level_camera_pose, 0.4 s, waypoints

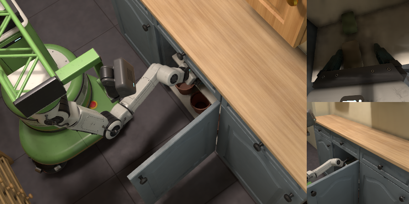R 46 1767 919, 66 64 40, 51 1 -86, 94. Camera 1793, -9 91 40, 99 10 0
R512942480566564540551501414094

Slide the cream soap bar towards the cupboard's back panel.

R522942465566564540551501414094
